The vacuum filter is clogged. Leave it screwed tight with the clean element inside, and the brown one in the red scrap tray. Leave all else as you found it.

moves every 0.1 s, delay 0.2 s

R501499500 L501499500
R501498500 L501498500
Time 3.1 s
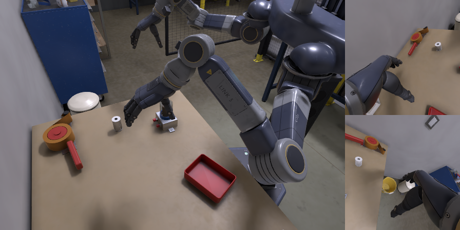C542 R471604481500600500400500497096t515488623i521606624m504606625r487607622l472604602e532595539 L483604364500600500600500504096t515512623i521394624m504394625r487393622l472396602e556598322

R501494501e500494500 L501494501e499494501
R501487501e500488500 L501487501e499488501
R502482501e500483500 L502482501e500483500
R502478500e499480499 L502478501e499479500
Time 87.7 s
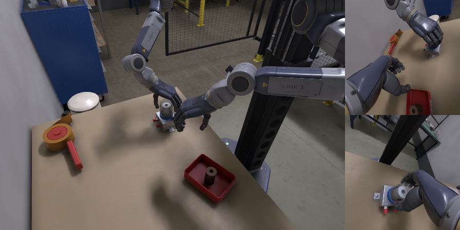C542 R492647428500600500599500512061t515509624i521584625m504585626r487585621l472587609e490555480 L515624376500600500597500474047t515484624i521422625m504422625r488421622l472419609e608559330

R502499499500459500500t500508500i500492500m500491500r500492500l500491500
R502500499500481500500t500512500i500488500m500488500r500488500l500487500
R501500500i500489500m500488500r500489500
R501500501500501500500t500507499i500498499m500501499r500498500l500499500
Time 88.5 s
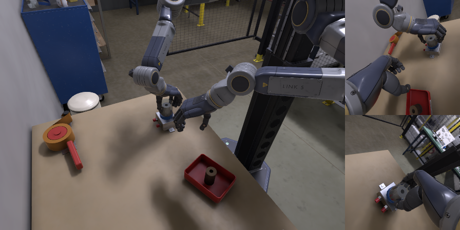C542 R492647427500600500564500577050t516514624i521579625m504579625r487575621l472577609e497556464 L515624376500600500596500474047t515484624i521422625m504422625r488421622l472419609e608559330

Rm500485496r500496500l500496500
R502499502500513500500t504541486r500496500
R502500502500534500500m501486497
R502500502500548500500
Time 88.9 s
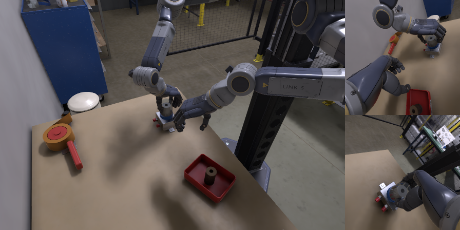C542 R492647427500600500565500576048t515516624i522579625m503578625r487573621l472575609e497556464 L515624376500600500597500474047t515484624i521422625m504422625r488421622l472419609e608559330

R503500502499553500500
R503500502499554500500
R503500502500554500500
R503500502500554499500
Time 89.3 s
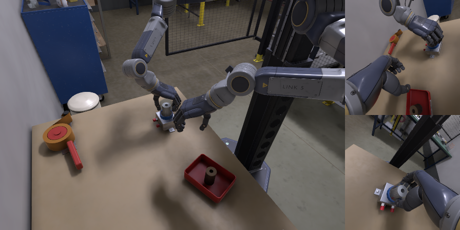C542 R492647427499600500599501516048t515516624i522579625m504578625r487572621l472574609e492557476 L515624376500600500596500474047t515484624i521422625m504422625r488421622l472419609e608559330

R503500501499554499500
R504500501499554500500t506540487i498476495m501487497
R504500501500554500500
R504500500499553500500
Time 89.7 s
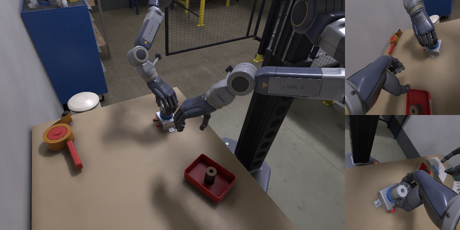C542 R492647427499600501580501441048t514516624i522579625m504578625r487572621l472574609e487555499 L515624376500600500597500474047t515484624i521422625m504422625r488421622l472419609e608559330

R504500500499552500500
R504500500499545499500t506539487
R504500500500532499500
R503499499500522499500
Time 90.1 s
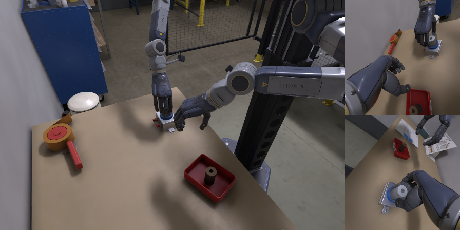C542 R492647427499600500517500401048t514516624i521579625m503578625r487572621l472574609e486544508 L515624376500600500597500474047t515484624i521422625m504422625r488421622l472419609e608559330

R503499499499519500500e503488479
R503500499500518500500e501496489
R503500500501518500500
R503500499500525500500e501502488
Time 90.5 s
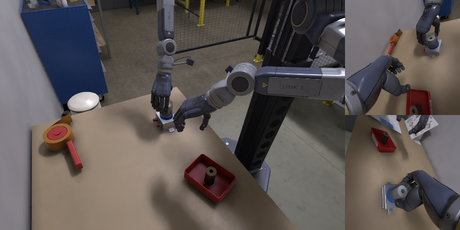C542 R492647427500600499483499402048t514515624i521578625m503578625r487572621l472574609e487533498 L515624376500600500596500474047t515484624i521422625m504422625r488421622l472419609e608559330

R502499498499539500500e499516494
R502500498500549500500e496539505
R502500499501552500500e497561513
R502500500501553499500t508541487i500479495m501489497
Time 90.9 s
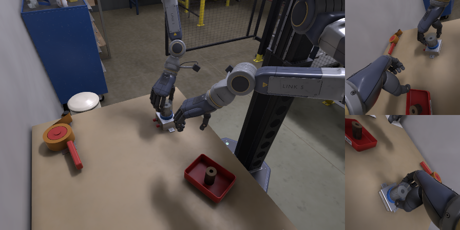C542 R492647427500600499440499420048t514514624i520578625m503577625r487572621l472574609e487535495 L515624376500600500597500474047t515484624i521422625m504422625r488421622l472419609e608559330

R502500500500554499500t508540488
R503500500500548500500
R503500500501535500500e509523476
R502500499501526500500i498477495
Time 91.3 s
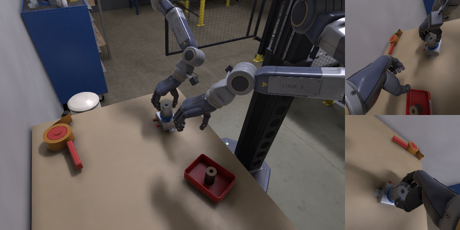C542 R492648427500600500403500476048t515515624i521578625m503577625r487572621l472574609e487558495 L515624376500600500597500474047t515484624i521422625m504422625r488421622l472419609e608559330

R502500500500523500500t508540488i498475495m500486497
R502500501500522500500
R502500501500522500500t510540487e506508486
R501500501500522500500e505502484
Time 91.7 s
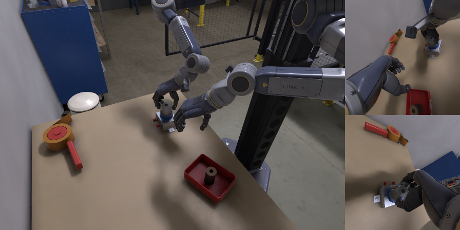C542 R492648427500600500403500524048t513516624i522579625m504579626r487572621l472574609e491566487 L515624376500600500597500474047t515484624i521422625m504422625r488421622l472419609e608559330

R501500501500522499500t511538487
R501500501500523499500
R502500502500523500500t516536489i497476494e506507490
R503500503500521500500t518535490i496477495r500495499
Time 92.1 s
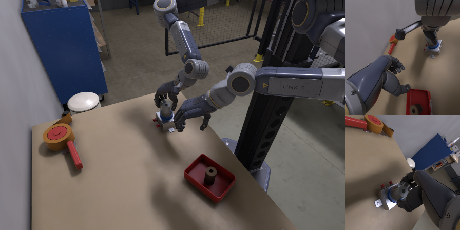C542 R492648426500600500415500552047t509517624i523579626m504580626r487572621l472574609e493569481 L515624375500600500597500474047t515484624i521422625m504422625r488421622l472419609e608559330

R501499502500492500500t521535489i495479495m500484496
hold
Rt520536489i495477495r501498500
Rm501485496r500502500
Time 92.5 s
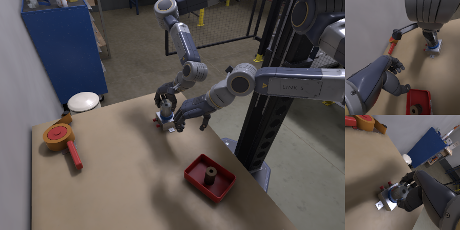C542 R492648426499600500419499559047t509517624i524578626m504580626r487571621l472574609e494570479 L515624375500600501596500474047t515484624i521422625m504422625r488421622l472419609e608559330

hold
R500499501500503500500t509519496i497488498m500493498r500501500
Rt500499500i501500500m500499500r500498500
Rt500498500i501501500m500501500r500499500l500502500
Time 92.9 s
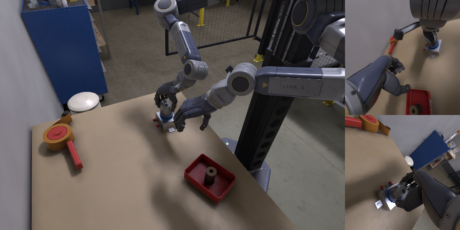C542 R492647427500600500416500554047t513517624i523579626m503579626r487571621l472574609e494570480 L515624376500600500597500474047t515484624i521422625m504422625r488421622l472419609e608559330

Rt501498500i500503500m500503500r500502500l500503500
R501500501t501498500i500504500m500504500r500504500l500505500
Rt502491500i499508500m500507500r500512500l500511500
Rt502491500i498508500r500514500l501510500
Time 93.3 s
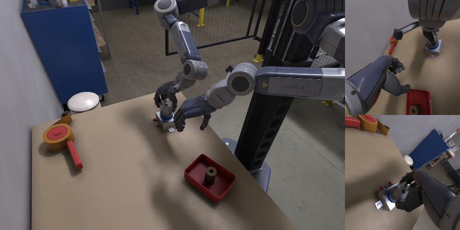C542 R492647427500600500417500556053t512514624i524581626m503582626r487572621l472576609e494570480 L515624376500600500597500474047t515484624i521422625m504422625r488421622l472419609e608559330

Rt502494500i497503500m501502499
Rt501499500i498499500
Rl500502500
R501496501500498500500t500501500i499499500
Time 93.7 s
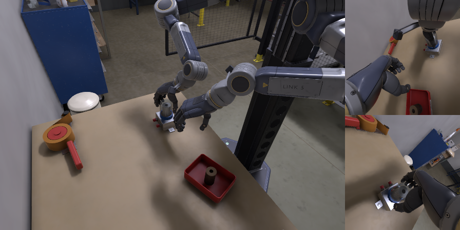C542 R492648427500600500417500556067t515506624i522588626m503587626r487586621l473587609e494570480 L515624376500600500597500474047t515484624i521422625m504422625r488421622l472419609e608559330

R501492501500495500500t500501500
R500486501500492500500
R501481502500488500500
R501476502500485500500
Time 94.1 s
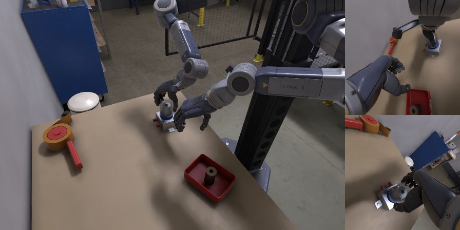C542 R492645426500600500415500552065t515506624i521587626m504586625r487586621l472589609e493569481 L515624376500600500597500474047t515484624i521422625m504422625r488421622l472419609e608559330

R501473501500483499500e491478512
R500471501500482499500e491475514
R500471502500481500500e492475516
R500474505500481500500m500501500r501501500l500501500e493477520
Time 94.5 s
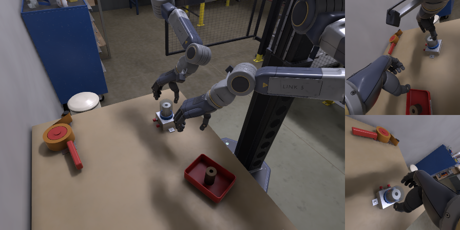C542 R492635426500600500405500531065t515507624i521587626m504586625r487586621l472589609e490562485 L515624376500600500597500474047t515484624i521422625m504422625r488421622l472419609e608559330

R499480511500481500500e494478525
R497486518500482500500t500498500i500502500m500502500r500503500l500502499
R495491525500482499500
R495495529500481499500t500497500i500503500m500503500r500503500l500503499
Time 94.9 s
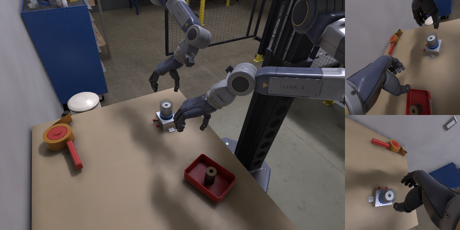C542 R492625429500600501400500502065t515507624i521587626m504587625r488587621l472589609e487551494 L515624376500600500597500474047t515484624i521422625m504422625r488421622l472419609e608559330

R495496530499481500500e504482550
R495496530499482500500t500497500i500503500m500503500r500503500l499505498e508479549
R495496530500482500500e512478548
R496497530500481500500t500497500i500503499m500503500r500503500l500503499e517480547
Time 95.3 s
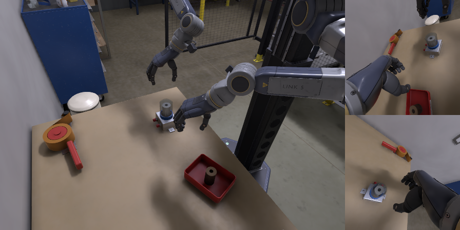C542 R489622441500600500403500474071t515504624i521590626m504590625r488590621l473591608e487544514 L515624376500600500597500474047t515484624i521422625m504422625r488421622l472419609e608559330

R496497529500481500500e520478545
R496497527500483500500t500497500i500502500m500503500r500502500l499505498e521478538
R496497523500486500500e520480531
R498498516499491500500m500501500e516492523
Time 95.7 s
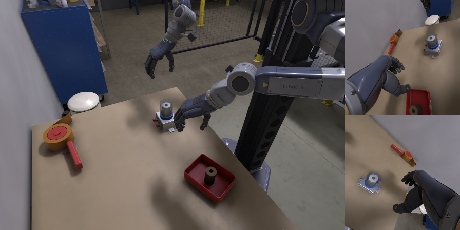C542 R487621454500600501414500448076t515501624i521593625m504593625r488593621l473594608e494535534 L515624376500600500597500474047t515484624i521422625m504422625r488421622l472419609e608559330

R499498507499496500500e510508518
R500499501l500502499e505521514
Re504526512
Rr500501500e506529513
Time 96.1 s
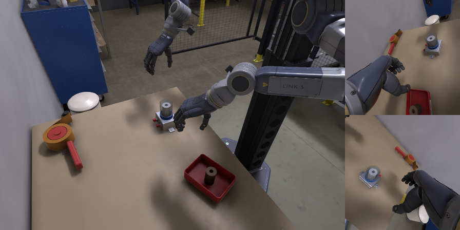C542 R486620459500600500421500439080t515499624i521594626m504594625r487594621l472593608e501531545 L515624376500600500597500474047t515484624i521422625m504422625r488421622l472419609e608559330

R500499504500498500500e508518511
R500499507500496500500
R500499506500497500500
hold
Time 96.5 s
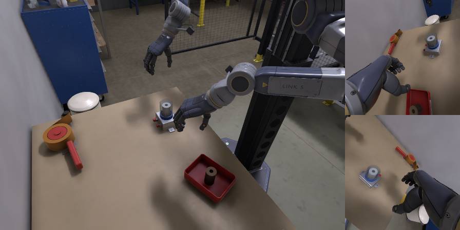C542 R485620460500600500422500437080t515499624i521594626m504594625r487595621l473593608e504541551 L515624376500600500596500474047t515484624i521422625m504422625r488421622l472419609e608559330

hold
hold
hold
hold
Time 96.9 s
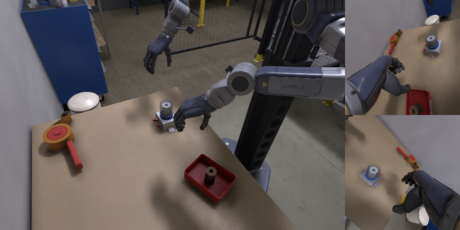C542 R485620461500600500423500436080t515499624i521594626m504594625r487595621l473593608e505540552 L515624376500600500597500474047t515484624i521422625m504422625r488421622l472419609e608559330

R501500500
hold
hold
hold
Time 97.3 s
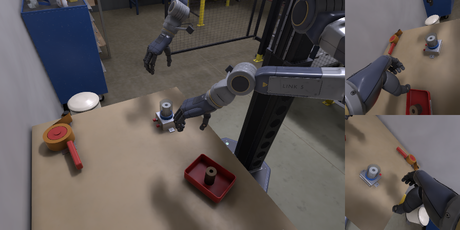C542 R485620461500600500423500436080t515499624i521594626m504594625r487595621l473593608e505540552 L515624376500600500597500474047t515484624i521422625m504422625r488421622l472419609e608559330

hold
hold
hold
hold
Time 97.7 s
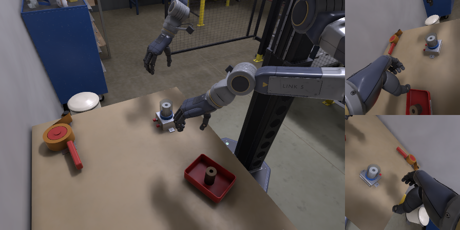C542 R485620461500600500423500436080t515499624i521594626m504594625r487595621l473593608e505540552 L515624376500600500597500474047t515484624i521422625m504422625r488421622l472419609e608559330

done
